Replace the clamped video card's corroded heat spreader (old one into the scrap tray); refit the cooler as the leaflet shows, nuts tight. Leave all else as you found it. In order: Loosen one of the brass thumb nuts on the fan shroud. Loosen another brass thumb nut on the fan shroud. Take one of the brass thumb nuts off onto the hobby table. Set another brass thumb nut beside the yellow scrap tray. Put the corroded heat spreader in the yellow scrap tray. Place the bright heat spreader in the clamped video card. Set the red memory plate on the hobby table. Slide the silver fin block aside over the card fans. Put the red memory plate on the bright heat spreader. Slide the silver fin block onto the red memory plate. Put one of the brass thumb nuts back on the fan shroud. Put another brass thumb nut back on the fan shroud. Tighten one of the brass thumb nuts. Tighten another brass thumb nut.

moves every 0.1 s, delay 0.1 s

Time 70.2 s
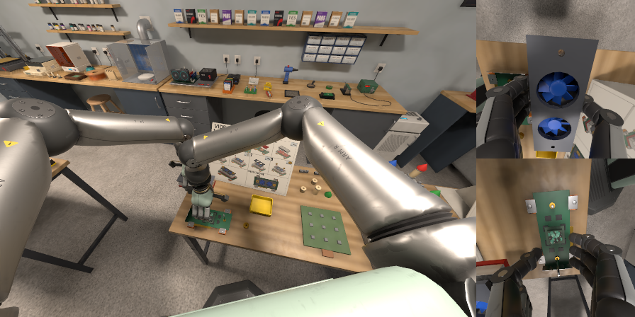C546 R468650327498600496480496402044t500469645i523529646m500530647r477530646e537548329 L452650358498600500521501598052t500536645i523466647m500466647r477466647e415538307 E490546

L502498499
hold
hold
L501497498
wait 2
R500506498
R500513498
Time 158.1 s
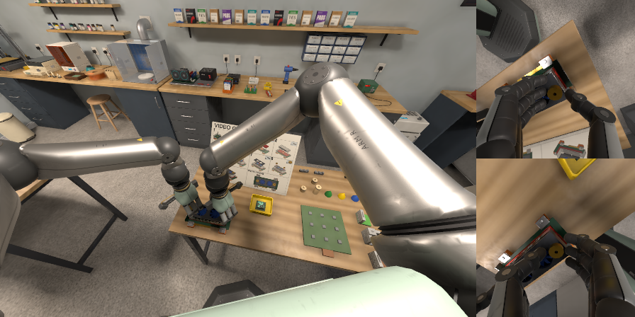C546 R485652323502600498581497441031t500475645i523523647m500523647r477523647e539529328 L452652329502600498420503560030t500524645i523478646m500477647r477477646e392553296 E490546

R501499498500443500500e488490494 L501499498500443500500e498498499
R501499498500442500500e493495497 L501499499500442500500
R501499499500442500500e499500500 L501499499500441500500e498505498
R501500499500441500500 L502499499500441500500e501499501
R501500499500446500500e500500500 L502499499500447500500
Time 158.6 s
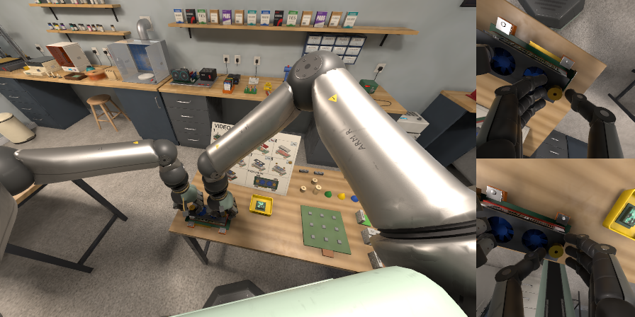C546 R485652323503600501594497534031t500475645i523523647m500523647r477523647e536526326 L452652329502600501406502467030t500524645i523478646m500477647r477477646e391554296 E490546

R501499499500468501500 L501499499500468500500
R501500498500489501500e505505503 L501500498500488500500
R501499499500498500500 L501499499
R501499499
hold
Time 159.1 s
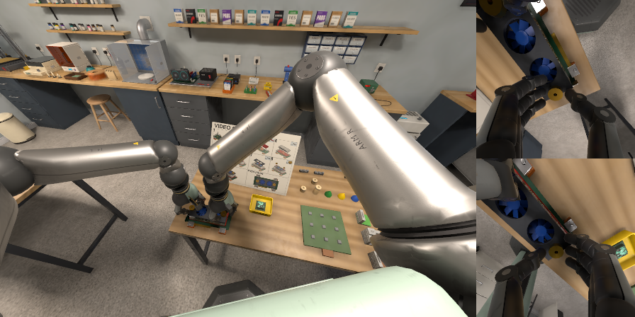C546 R485652323502600502573497568031t500475645i523523647m500523647r477523647e537527326 L452652329502600502426503432030t500524645i523478646m500477647r477477646e391554296 E490546

hold
L500499499
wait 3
Rt500504500i500496500m500496500r500496500 L500499499500501500500t500497500i500503500m500504500r500503500
R501499499500501500500t500505500i500495500m500494500r500494500 Lt500495500i500504500m500505500r500504500
Rt500505500i500495500 Li500504500m500505500r500504500
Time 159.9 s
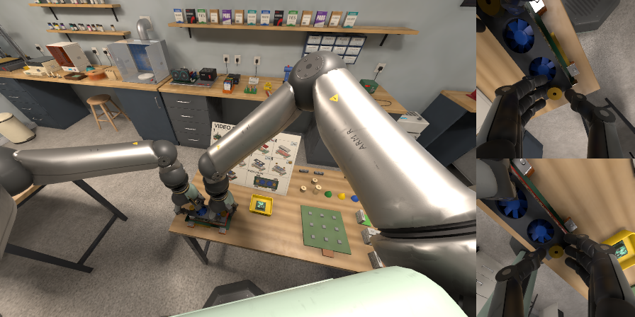C546 R485652323502600502573497568028t500476645i523521647m500522647r477521647e537527326 L452652329502600502426503433027t500523645i523479646m500478647r477478646e391554295 E490546

R501499499500501500500t500505500i500496500m500495500r500496500 L501499500500501500500t500495500i500504500m500502500r500504500
R501500499500503500500t500503499i500499499m500498499r500499499 L501499500500503500500t500499500i500499500r500499500
R500500499500505500500t500507497i500497498m500496498r500497498 L501499499500505500500t500496498i500501499m500504498r500501499
R500499499500512500500t500510496i500496498m500494497r500496498 L500499499500512500500t500491497i500503499m500506498r500503499
R501499500500521500500m500493498 L500499499500522500500t500488495i500505498m500507497r500505498
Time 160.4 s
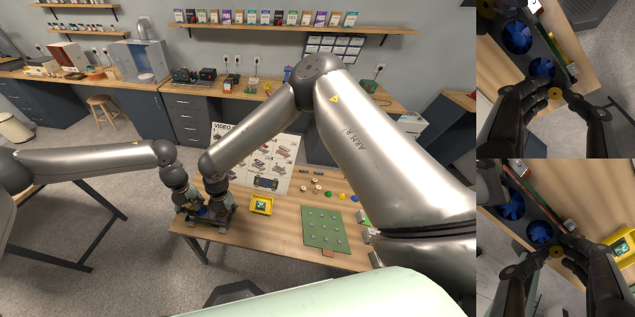C546 R485652323502600502580497560020t500482644i523515645m500520647r477515645e537528327 L452652329502600501419503441021t500518644i523482646m500480647r477482646e391554295 E490546

R501499500500534500500m500492497r500497499 L501499499500534500500i500505499m500508498e503492504
R501499500501546500500t500510496i500496499m500490497r500496499 L501499500501545500500t500490496i500505499m500510497r500505499
R502499500501552500500t500511496m500489497 L502499500501551500500t500490496m500511497
R502499500500554500500 L502498500500554500500m500512497
R502499500500554500500t500512496i500498500m500489497r500498500e511514505 L502498500500554501500t500489496r500502500e508488507
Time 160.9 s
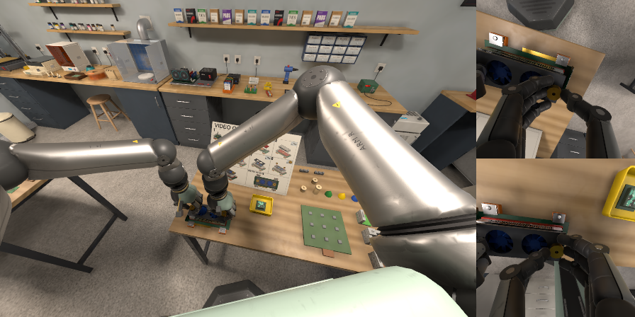C546 R485651323503600500600497491019t500483644i523511644m500519647r477511644e541533329 L451652329503600499400503509019t500516644i523488644m500480647r477488644e392550296 E490546

R502499500500554500500t500511496 L502499499500555500500i500501500
R502499499500554500500t500510496 L502499499500555500500m500513496
R502499499500553500500t500508497m500490497r500501500 L502498498500553500500e511488506
R502499498501555500500t500507498i500501501m500491498r500502501 L502499498500555500500t500491497m500512497
R502499498501555500500t500505498i500502501m500492498 L502499498501555500500i500499500m500511497r500499500
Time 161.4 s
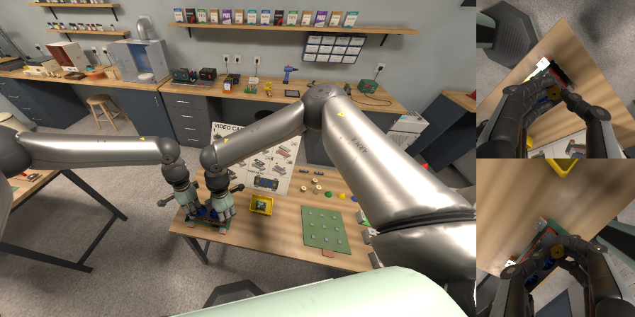C546 R485652323501600497544497410019t500483644i523510644m500520647r477510644e547542331 L452652329501600496456504590019t500516644i523489644m500480647r477489644e396544298 E490546

R502499498500553500500i500503501r500502501e510512502 L501498498501554500500t500492497
R502499498500555500500t500504499m500493498r500502501 L501499498500555500500t500493498i500498501m500510497r500498501
R501499498500554500500t500503499i500502501 L501499498500553501500e513486505
R501499498500553500500r500502500 L501499498501554500500t500493498m500509498
R501499498500553500500i500501500 L500499498500554500500t500493498
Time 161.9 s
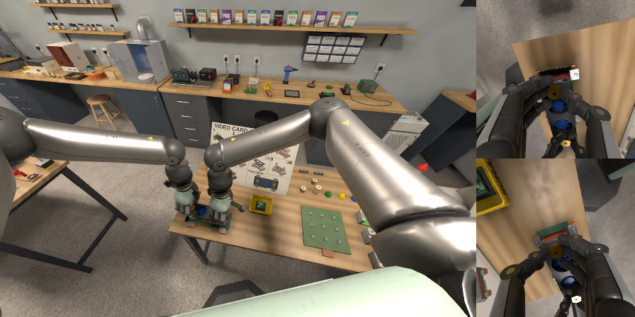C546 R485652323497600497439496421020t500482645i523513646m500519647r477513646e554551332 L452652329497600497562505578019t500517645i523488645m500481647r477487645e402536301 E490546

R501499498500555500500i500501500r500501500e505509500 L500499498500554500500t500494498i500499500m500507498r500499500e506496502
R501499498501554500500e501498500 L500499498500554500500t500495498i500498500r500498500
R500499498501554500500t500505498m500493498e500499500 L499499498500554500500t500496499m500506498e499501500
R500499498500555500500t500506498i500499500r500499500e498497500 L499499498501554500500i500498501r500498501
R500499498500554500500m500492498e498498500 L500499499501553500500t500494498i500500501m500507498r500499500e497503499
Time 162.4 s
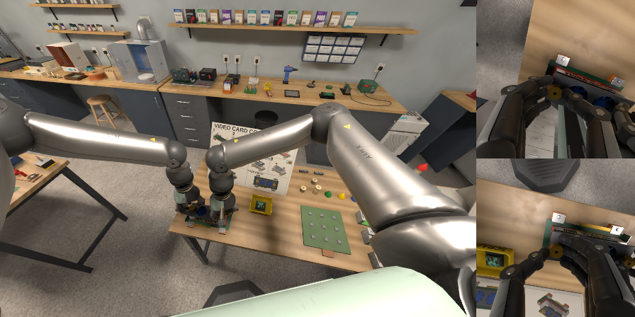C546 R485652323496600501401496512020t500482645i523514646m500519647r477513646e555552332 L452652329495600500599505488020t500519645i523486645m500481647r477485645e404533301 E490546

R500499498500553500500t500506498e497501500 L500499499500554500500t500493497i500501500r500501500e496504499
R499499498500550500500r500499500e495498500 L500499499500551500500r500501500
R500499499500532500500 L500499499500532500500t500493498
Rt500505499
R500499499t500504499m500493498 Lm500508498
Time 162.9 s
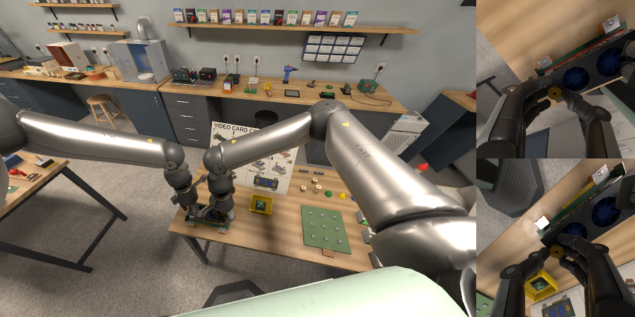C546 R485651323497600503431496572020t500482645i523513646m500519647r477512645e554551332 L452651329496600502569504428020t500518645i523487645m500481647r477486646e403532301 E490546

Ri500501500r500501500
Rt500503499m500494498 Lt500494498m500507498
Lt500495498i500499500r500499500
R500499499500498500500t500501499m500497499 L500499500500498500500t500498499m500503499
R500499499500493500500t500501500i500499500m500500501r500499500 L500499500500493500500t500499500i500501500m500501500r500501500
R500499499500484500500t500499500i500499500m500501500r500499500e500494501 L500499499500484500500t500501500i500499500m500499500r500499500
R501499499500472500500i500501500m500501500r500501500 L500499500500472500500
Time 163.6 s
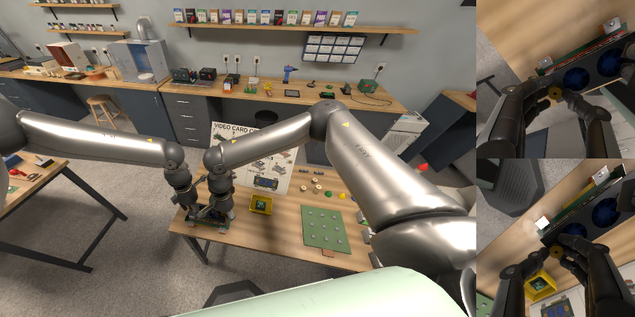C546 R485651323497600502427496568021t500481645i523513646m500519648r477513645e553551332 L452651329496600502572504431020t500519645i523486645m500481647r477485646e403533301 E490546

R501499500500461500500t500499500i500502500m500501499r500502500 L501500500500461500500t500501500i500498500m500498500r500498500
R501500501500451500500t500498500m500502500e499487500 L501500499500451500500t500501500i500498500m500498500r500498500
R500500500500445501500t500495500i500506500m500505500r500506500 L500499500500445501500t500505499i500494500m500495499r500495500
R500499500500444500500t500494500i500507501m500504500r500508501 L500499500500444501500t500505499i500493500r500494500
R501499499500443500500t500496500i500507501m500502499e492486498 L501500499500443500500i500494501m500498500r500495501
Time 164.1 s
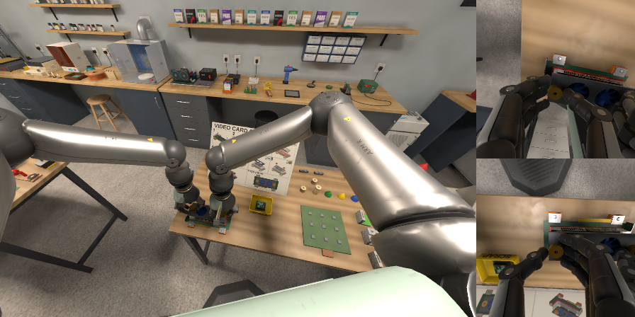C546 R485652323496600500400496498026t500479645i523515646m500522647r477515645e553546332 L452652329495600499600505501026t500521645i523484645m500478647r477483646e401539301 E490546

R500499500500444500500t500499500m500499499r500505501 L500499499501444500500t500502500r500496501
R500499499500443500500 L500499499500443500500i500498501m500501500e495511498
R500499499500444500500 L500499499500444500500
R500499500500444500500i500501500r500501500e487484496 L500500499500444501500
R500499500500443500500 L500499499500443501500
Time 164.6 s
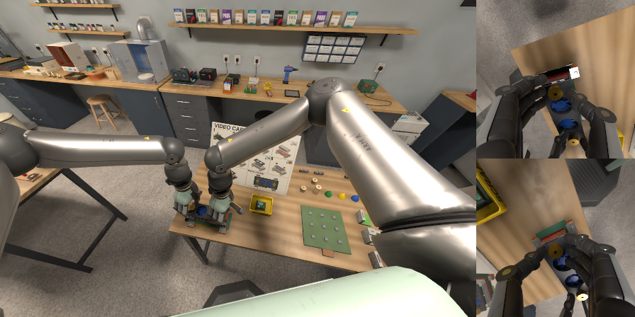C546 R485652323498600497464496407030t500475645i523522647m500523647r477522647e546536330 L452652329498600496537504593031t500525645i523478646m500476647r477477647e397547299 E490546

R500499499500443500500e483484494 L500499499500443500500
R500499498500443500500 L500500499500444500500
R500499499500443500500 L500500499500443500500
R500499499500444500500 L500499499500443500500e495505497
R501499499500444500500e491493496 L500499499500443500500e497496499
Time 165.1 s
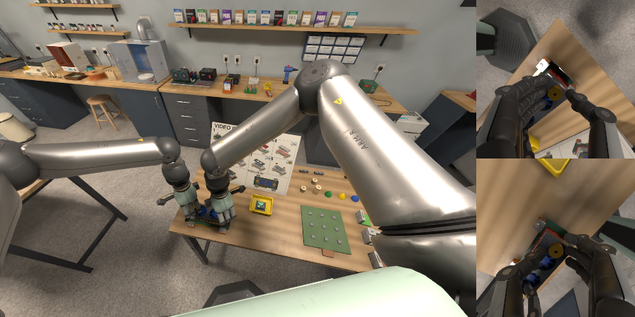C546 R485652323502600498564497423030t500475645i523523647m500523647r477523647e538528327 L452652329502600497437503577031t500525645i523478647m500477647r477477647e392553297 E490546

R501499498500442500500e495498498 L501499498500443500500
R501500498500443500500e497500499 L501499498500443500500
R501499499500443500500e496498498 L501499499500443501500e499505498
R501499498500444500500e498498499 L501499498500444500500e501498501
R501499498500443500500e502500501 L501499499500443500500
